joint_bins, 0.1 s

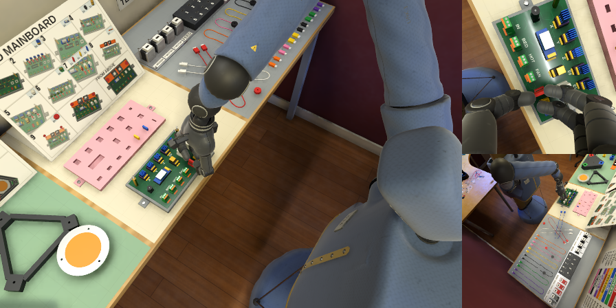R joints 141 22 -123 130 -48 21 -140, 576 -6 771, 12 10 -99, 91 -42 7, 7, tips 0 -17 159, 15 17 161, -15 7 159. Torso joints 320. Base. Camera 233 352 1618, 27 -44 -85, -83 -56 3

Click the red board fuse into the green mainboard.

128 128 128 128 128 128 128 0 128 128 128 128 128 128 128 128 128 128 128 128 128
